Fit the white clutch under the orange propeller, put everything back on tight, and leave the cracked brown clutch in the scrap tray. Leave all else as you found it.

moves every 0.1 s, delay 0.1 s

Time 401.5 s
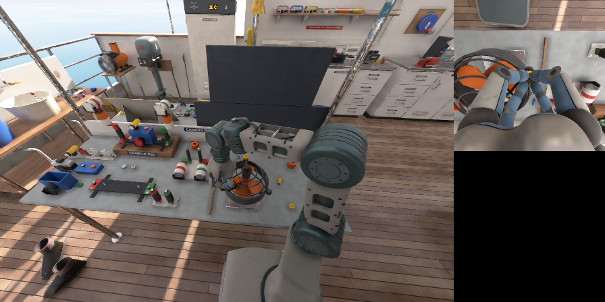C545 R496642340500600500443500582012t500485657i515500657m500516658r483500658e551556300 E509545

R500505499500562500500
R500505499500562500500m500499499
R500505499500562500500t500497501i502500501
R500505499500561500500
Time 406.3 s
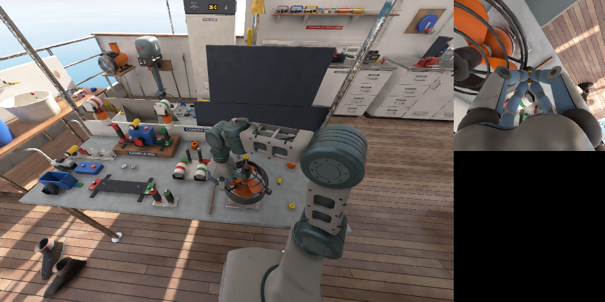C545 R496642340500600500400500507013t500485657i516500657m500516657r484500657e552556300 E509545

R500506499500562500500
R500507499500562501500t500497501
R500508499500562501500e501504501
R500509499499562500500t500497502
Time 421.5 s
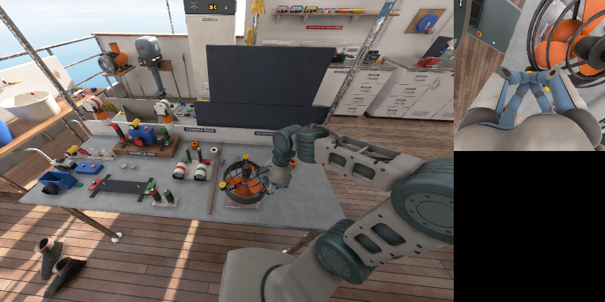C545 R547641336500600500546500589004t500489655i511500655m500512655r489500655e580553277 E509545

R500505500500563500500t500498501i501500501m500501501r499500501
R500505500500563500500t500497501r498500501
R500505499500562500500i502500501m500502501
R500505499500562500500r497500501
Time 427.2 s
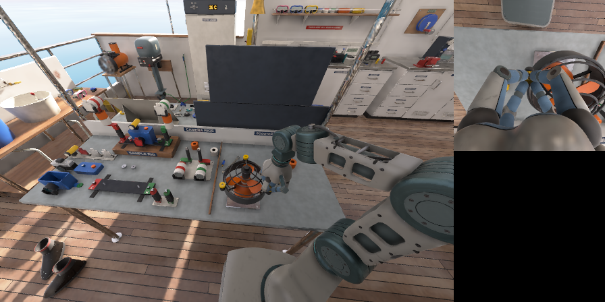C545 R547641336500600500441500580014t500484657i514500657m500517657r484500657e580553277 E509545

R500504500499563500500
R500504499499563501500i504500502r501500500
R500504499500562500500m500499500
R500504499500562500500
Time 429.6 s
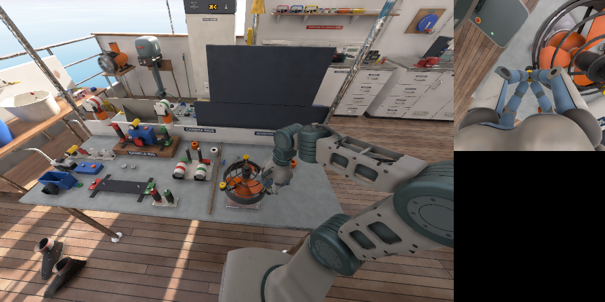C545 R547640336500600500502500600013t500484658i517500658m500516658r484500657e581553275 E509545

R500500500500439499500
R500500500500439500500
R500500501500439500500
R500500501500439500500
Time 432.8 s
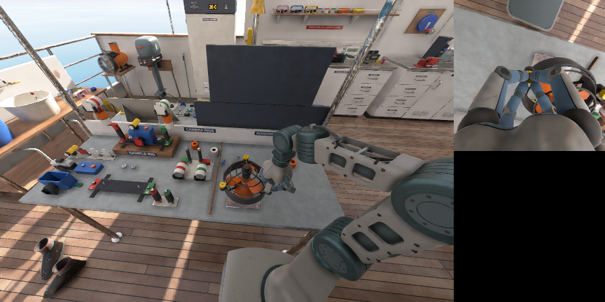C545 R547641336500600500425500566012t500485657i515500657m500516658r483500657e580553276 E509545

R500505499499562500500t500496502i502500501
R500505499499561501500
R500505499500561501500m500500501
R500505499500562500500t500495502
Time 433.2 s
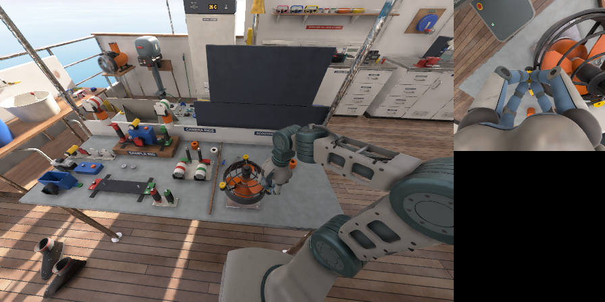C545 R547641336500600500504500600011t500485657i515500657m500516657r484500658e580553276 E509545

R500505499500562500500i502500501
R499505499500561500500
R499505499500561500500t500494503
R499505499499562500500i503500501e501499503
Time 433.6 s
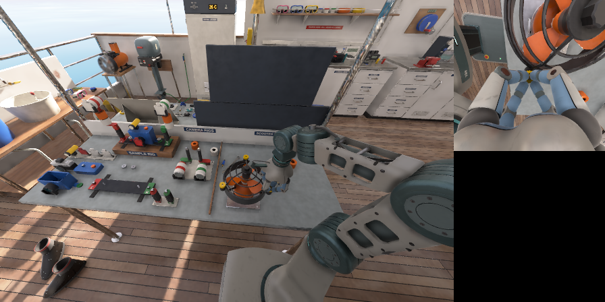C545 R547641336500600501580500560011t500485657i515500657m500516658r484500657e580553276 E509545

R499505499499562500500m500501500
R499505499500562500500
R499504499500557500500t500494503
R499500499500537500500
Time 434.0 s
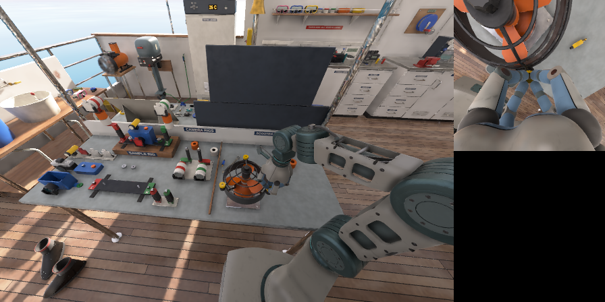C545 R547641336500600501597500474012t500485657i516500657m500516657r484500657e580553276 E509545

R500495500499510500500t500494502
R500495500499478500500
R500497500500453500500t500503498i499500500
R500499500500442500500t500505498
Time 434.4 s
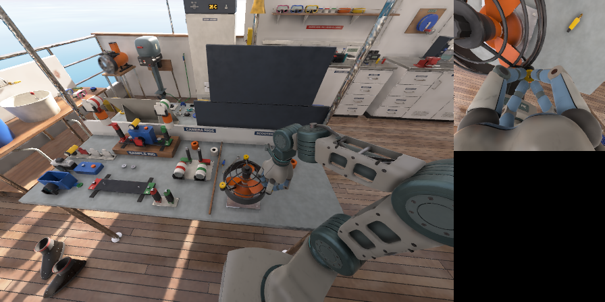C545 R547640336500600500590500457018t500479660i518500658m500516657r484500657e580553276 E509545

R500500500500439500500i498500499
R500500500500439500500
R500500500500439500500
R500500500500439500500
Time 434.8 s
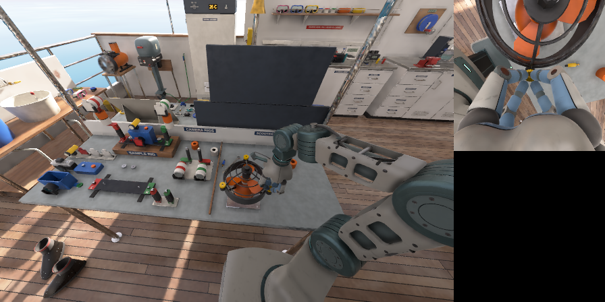C545 R547640336500600500591500542014t500484658i516500658m500516657r484500657e580553276 E509545

R500500500500439500500
R500500500500439500500
R500500500500439500500
R500500501500439500500
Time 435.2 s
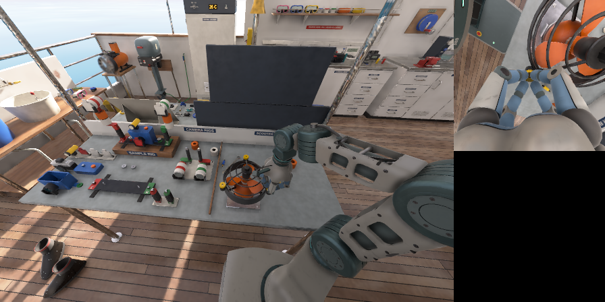C545 R547640336500600500525500597013t500484658i516500657m500516657r484500657e581553276 E509545

R500500500500439500500
R500501500500439499500
R500501500500439499500
R499500500500439500500
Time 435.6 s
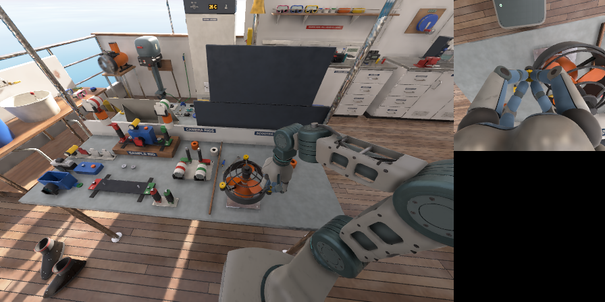C545 R547640336500600500440500580013t500484658i516500657m500516657r484500657e581553276 E509545

R500500500500439500500
R500500500500439500500
R500500500500439500500
R500500500500439500500
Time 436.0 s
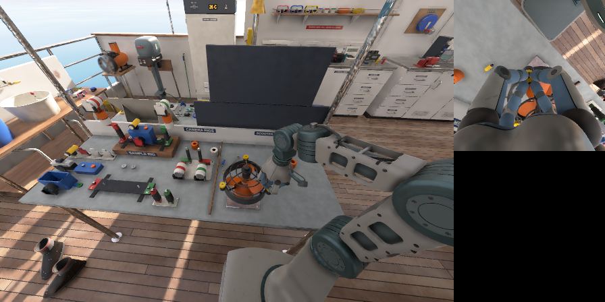C545 R547640336500600500400500503013t500484658i516500657m500516657r484500657e580553276 E509545

R500500500501439500500
R500500500501439500500
R500500500500439499500
R500500500500439499500
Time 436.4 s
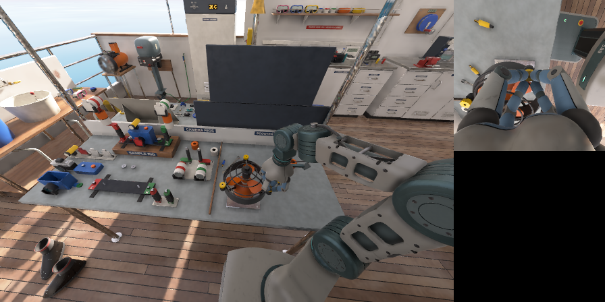C545 R547640336499600500435500424013t500484658i516500657m500516657r484500657e581553276 E509545

R500501500500443500500
R500505499500464500500
R501509500500491500500
R500507500500523500500
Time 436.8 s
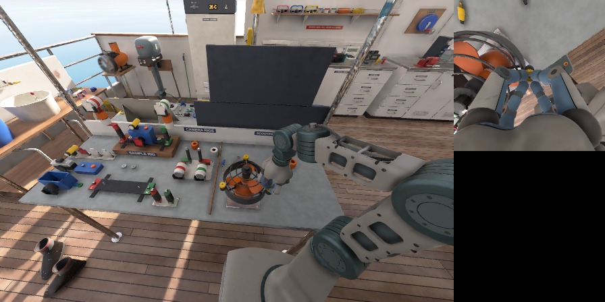C545 R547641336500600500504500400013t500484658i516500657m500516657r484500657e580553276 E509545

R500505499500547500500
R500505499500559500500
R500505499499562500500i500500501r499500500
R501505499499562501500
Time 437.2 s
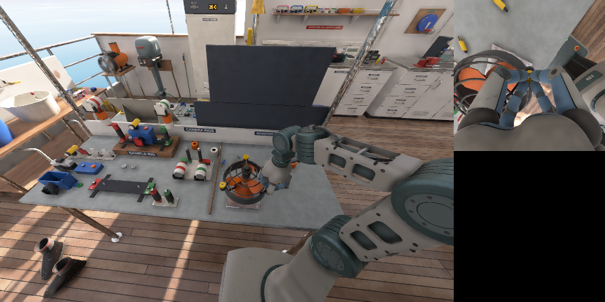C545 R547641336500600501452501412013t500485657i516500657m500516657r484500657e580553276 E509545

R501505499499562501500m500499500
R500505499499563500500t500499501i501500501
R500505499499563500500
R500505499499562500500e502499503
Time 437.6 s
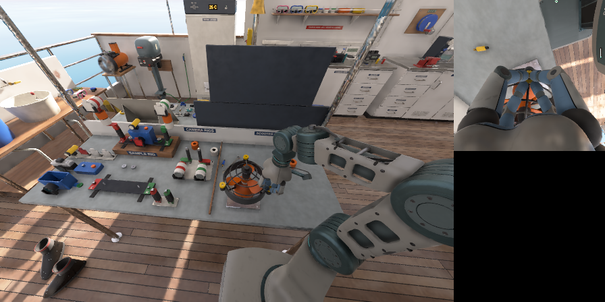C545 R547641336500600501402500482012t500485657i515500657m500516657r484500657e580553276 E509545

R500505499500562500500i502500501
R500505499500562501500t500498501
R500505500500562501500r501500500
R500506500499562501500i503500502
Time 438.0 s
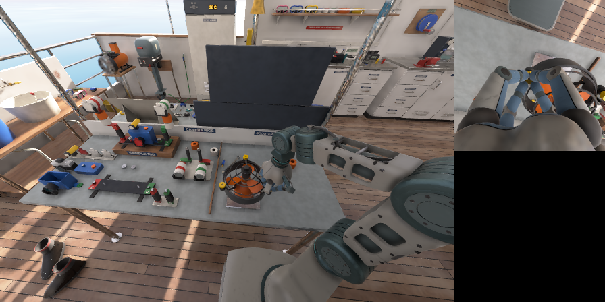C545 R547642336500600501424500566013t500484658i514500657m500516658r483500657e580553277 E509545

R500507500499562501500i504500502
R500508500499562500500
R500509499500562500500
R500509499500563500500
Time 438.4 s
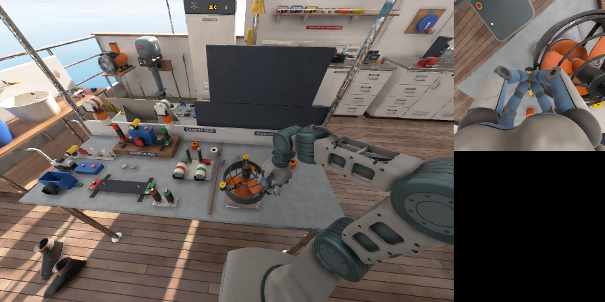C545 R547642336500600501503499600013t500484657i514500657m500516657r484500657e580553277 E509545

R500509499499562500500i505500502
R500509499499562501500r501500501
R500509499499562501500
R500509499499562500500t500498501i505500502
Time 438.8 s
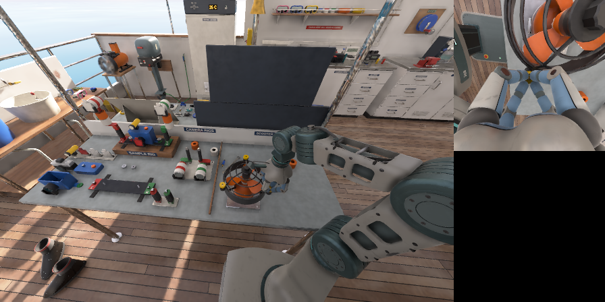C545 R547642336500600501580499560013t500484657i515500657m500516657r484500657e580553277 E509545

R499509499499562500500
R499509500499563500500r499500501
R499510500500559501500r498500501
R500510501500538500500i501500501m500501501
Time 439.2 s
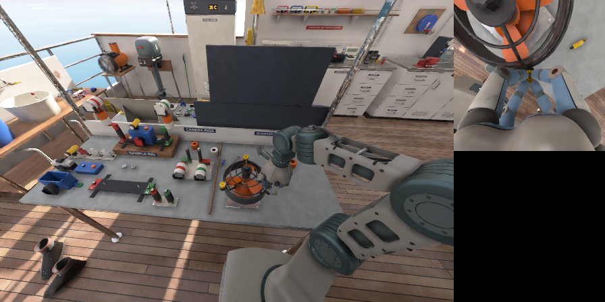C545 R547642336500600500597500476013t500483658i519500658m500515657r487500656e580553277 E509545

R500509501500515500500i500500501r496500502
Ri499500500r495500503
Ri498500500m500502502r494500503
Rt500494500i504500500m500509502r487500504
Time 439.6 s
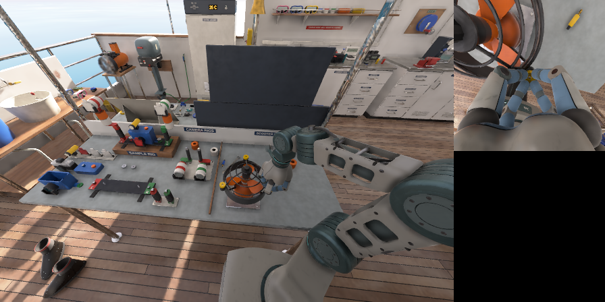C545 R547642336500600501584501446013t500483658i519500659m500514657r487500656e580553276 E509545

R500505501t500487499i511500499m500516501r480500503
R499499500t500486499i512500499m500519501r477500503
R499489500500501500500i508500499m500513501r485500501
R498481501t500490502i501500499m500502500r500500499
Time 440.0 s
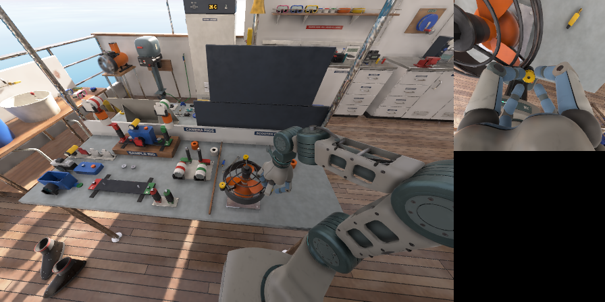C545 R547641335500600500584500445037t500474656i528500658m500529658r468500659e580553276 E509545

R499486501t500496501i498500500m500496500r506500499
Rt500503501
Rt500505500
Rt500505500i499500500
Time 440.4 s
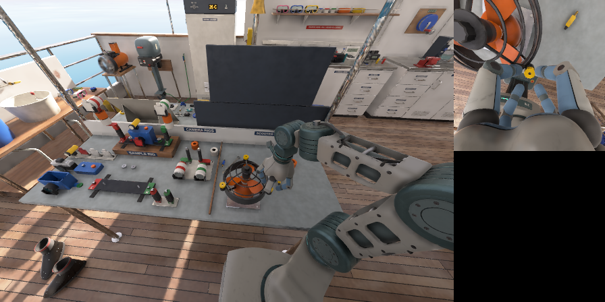C545 R547637336500600500583500445039t500469658i528500658m500528658r472500658e581553274 E509545

R500498500
R500490500500498500500
R499480502500493500500
R495474510500478500500
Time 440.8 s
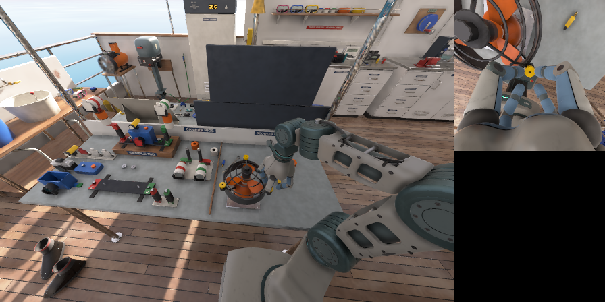C545 R547634336500600500585500447035t500473657i527500658m500527658r473500658e581553274 E509545

R489474522500462500500
R481479538499452499500
R474484551499451499500e474502551
R470493559500454500500e470506557
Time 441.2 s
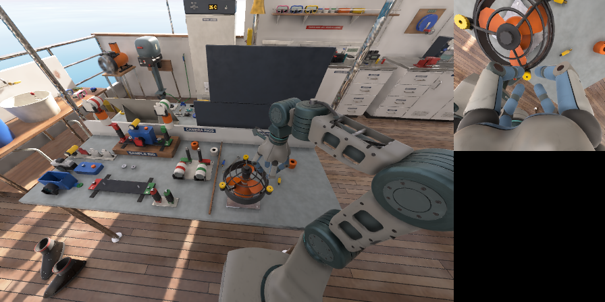C545 R541623348500600500600500500035t500473657i527500658m500527658r473500658e576553281 E509545

R470501560501458500500
R469508560501460500500
R469513560501462500500
R471520558501463501500
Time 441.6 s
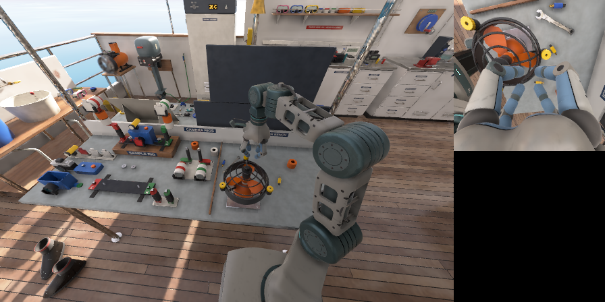C545 R528624372500600499582500557035t500473657i527500658m500527658r473500658e562557305 E509545

R472527556501463500500
R474536551501462500500
R476543545501463500500
R481552537501464501500
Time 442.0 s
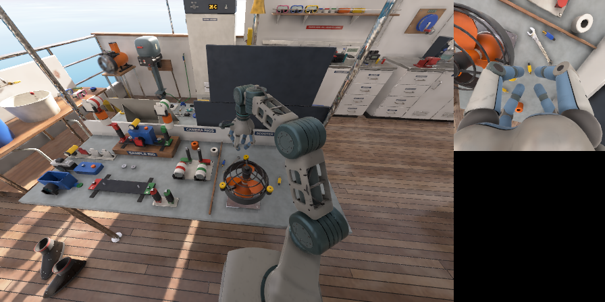C545 R517636394500600499540501592035t500473657i527500658m500527658r473500658e549568327 E509545

R485557530501466501500e486534528
R490554520501471500500e489530520
R495546511501477500500e494522512
R497532504501484500500e498513504
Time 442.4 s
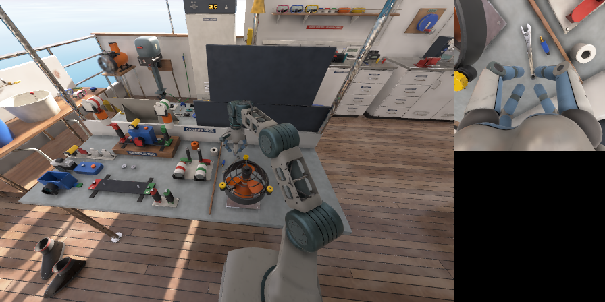C545 R511658405500600499496501600035t500473657i527500658m500527658r473500658e541581340 E509545

R499520501501490500500
R500510500
hold
hold
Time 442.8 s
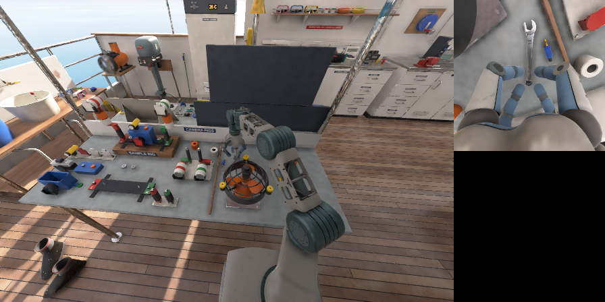C545 R511666406500600500483500599035t500473657i527500658m500527658r473500658e540586342 E509545

hold
R499488498
R497477495
R494477490500501501500
R492488486500502501500
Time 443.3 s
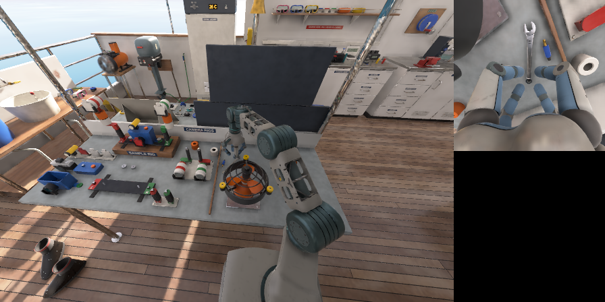C545 R510661405500600500483500599035t500473657i527500658m500527658r473500658e540583341 E509545

R495508489500502500500
R498527495
R500539500
R500543500
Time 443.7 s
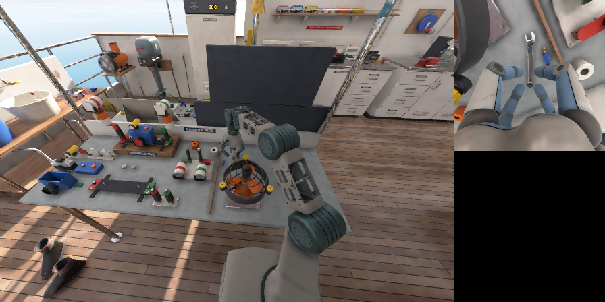C545 R508663401500600500485500599035t500473657i527500658m500527658r473500658e540582339 E509545

R500536500
R500528500
R500519500e500511503
R500514500
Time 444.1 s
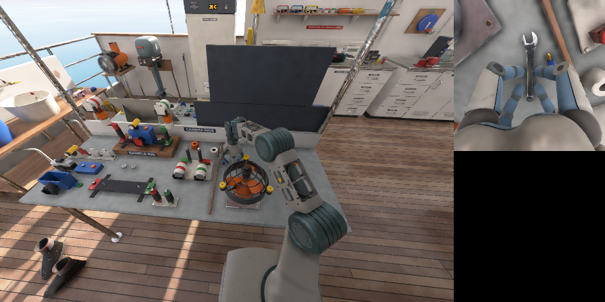C545 R508678401500600500485500599035t500473657i527500658m500527658r473500658e539587341 E509545

R500508500
R500503500
hold
hold
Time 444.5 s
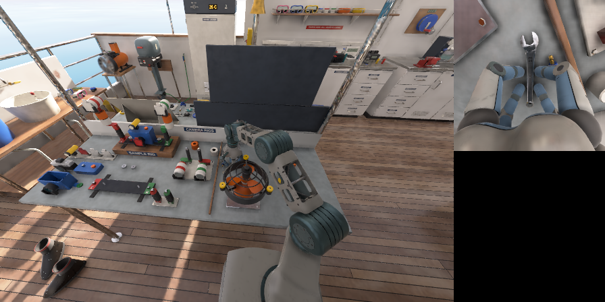C545 R508682401500600500485500599035t500473657i527500658m500527658r473500658e539590342 E509545

Rt500505500i495500500m500495500r505500500
R500502500
Rt500505500i495500500m500494500r505500500
Rt500504500i495500500m500495500r505500500
Rt500507497i489500495m500489495r511500495
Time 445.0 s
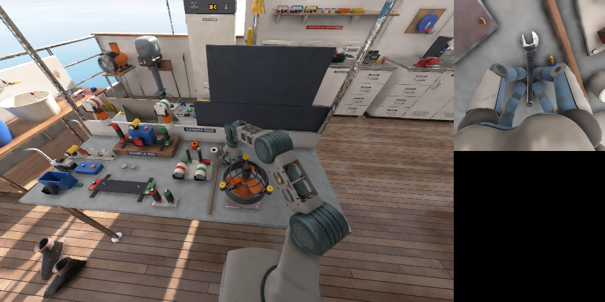C545 R508682401500600500485500599024t500478657i522500658m500522658r478500658e539590342 E509545

Rt500512494i482500491m500482491r518500491
Rt500507497i489500495m500489495r511500495
hold
Rt500504498i492500496m500492496r508500496
Rt500505497i491500495m500491495r509500495
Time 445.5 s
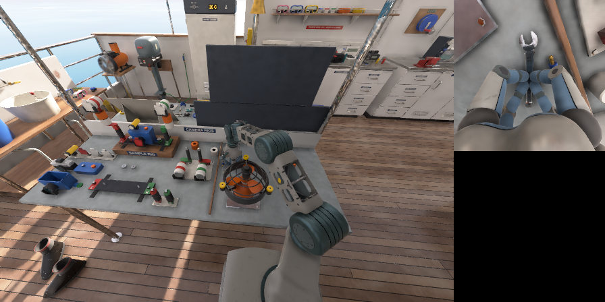C545 R508682401500600500485500599010t500485655i515500655m500514655r485500655e539590342 E509545

Ri489500495m500490495r511500495
Rt500506497i489500494
hold
Rt500508496i486500492m500487492r514500492
Rt500509496i485500492m500486492r515500492
Rt500510495i484500491m500484491r516500491
Ri483500490m500483490r517500490
Rt500511494i482500489m500482489r518500489
Ri481500489m500481489r519500489
Rt500512493i480500488m500480488r520500488
R500494500t500513493i479500487m500479487r521500487
R500483500t500514492i478500486m500478486r522500486
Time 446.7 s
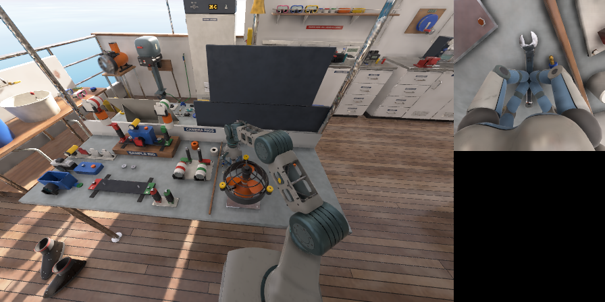C545 R508682401500600500485500599009t500485655i514500655m500513655r486500655e539590342 E509545

R500466500
R500448500
R500438500
R500435500
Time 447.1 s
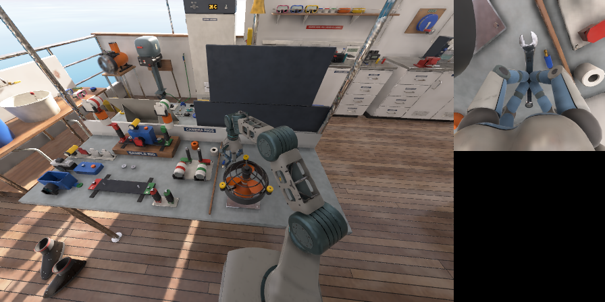C545 R508666401500600500485500599009t500485655i514500655m500513655r486500655e540584339 E509545

R500442500
R500454500
R500466500e498496500
R500473500e499499500
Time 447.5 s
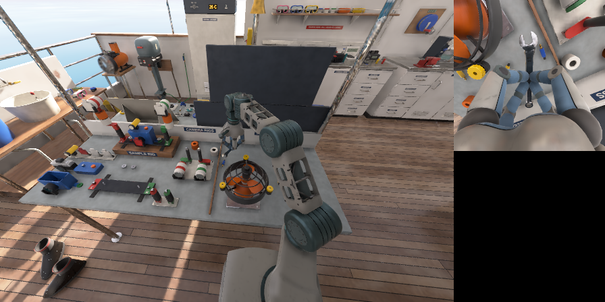C545 R508643401500600500485500599009t500485655i514500655m500513655r486500655e540576336 E509545

R501476499
R503475496
R509474488e505483488
R518473476e515475476
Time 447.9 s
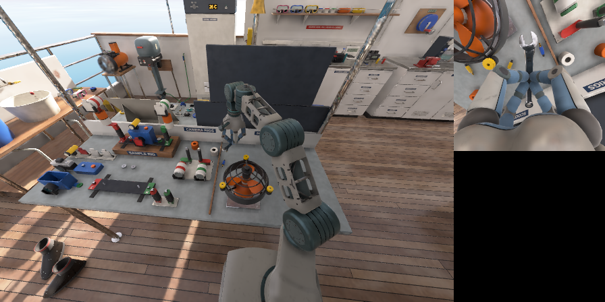C545 R509632400500600500485500599009t500485655i514500655m500513655r486500655e540575335 E509545

R528475463
R537480452
R543488446
R544495444
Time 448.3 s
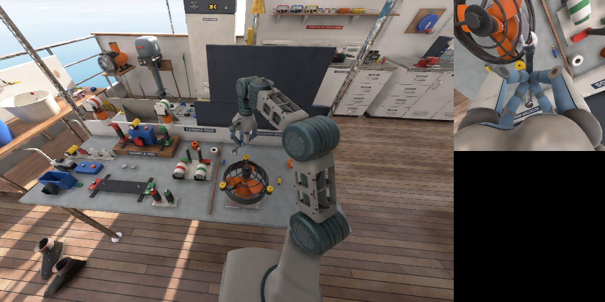C545 R522623383500600501485499599009t500485655i514500655m500513655r486500655e551563321 E509545

R544499444
R543501444
R543501443
R544499443
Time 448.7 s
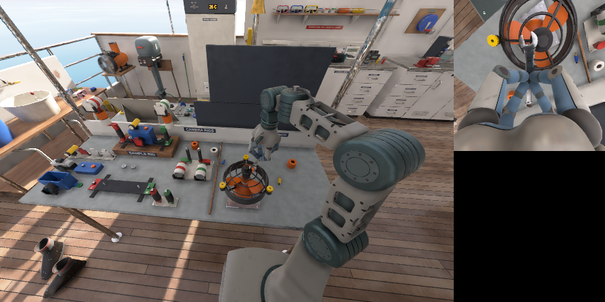C545 R540623360500600501485499599009t500485655i514500655m500513655r486500655e568555297 E509545

R544498444
R543496444
R538495450
R531495460
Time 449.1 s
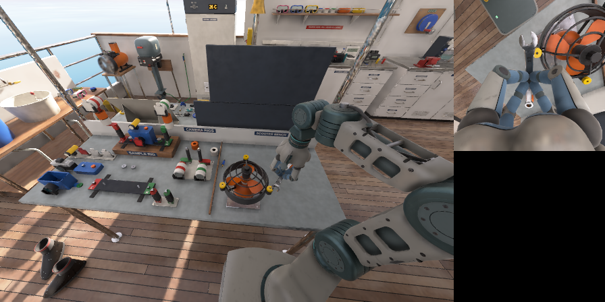C545 R558622337500600501485499599009t500485655i514500655m500513655r486500655e582553271 E509545

R522496471
R516497479
R510498487
hold
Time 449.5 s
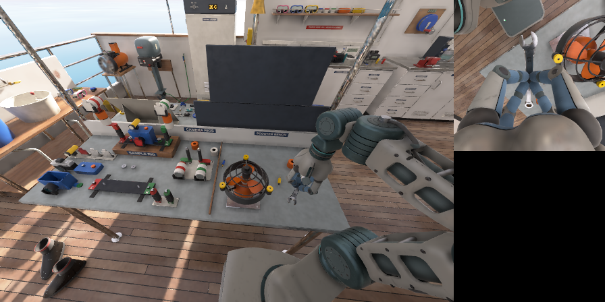C545 R567620325500600501485499599009t500485655i514500655m500513655r486500655e588555256 E509545

hold
hold
R500499500 B500500499
B500500495
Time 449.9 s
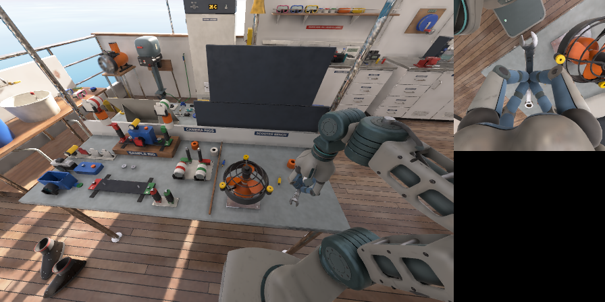C545 R568620324500600500485500599009t500485655i514500655m500513655r486500655e588555255 E509545

B500500489
B500500482
B500500476
R501500500 B500500471
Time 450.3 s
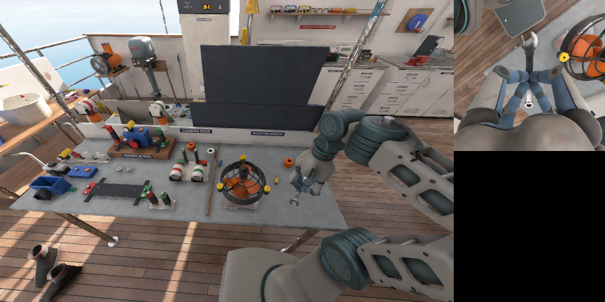C545 R568620324500600500485500599009t500485655i514500655m500513655r486500655e588555255 E509545

B500500466
B500500461
B500500456
B500500451
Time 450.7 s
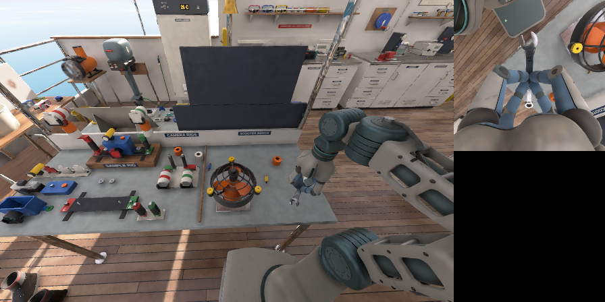C545 R568620324500600500485500599009t500485655i514500655m500513655r486500655e588555256 E509545

B500500446
B500500442
B500500438
B500500435
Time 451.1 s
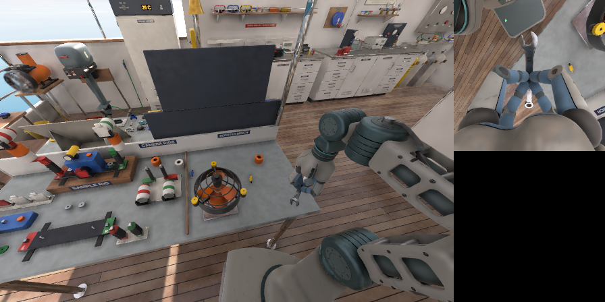C545 R568620324500600500485500599009t500485655i514500655m500513655r486500655e588555256 E509545

B500500431
B500500427
B500500424
B500500422
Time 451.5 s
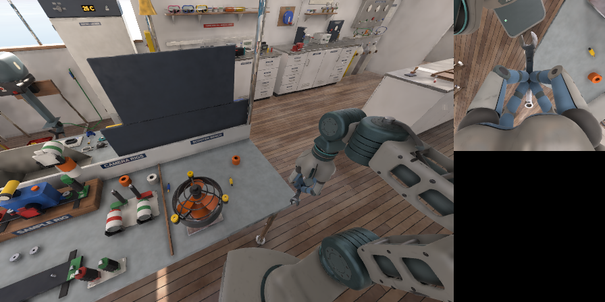C545 R568620324500600500485500599009t500485655i514500655m500513655r486500655e588555256 E509545

R501500500 B500500420
B500500418
B500500416
B500500415
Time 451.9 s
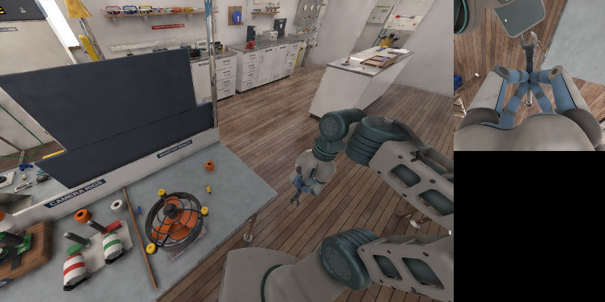C545 R568620324500600500485500599009t500485655i514500655m500513655r486500655e587555256 E509545

B500500414
B500500414
B500500415
B500500416
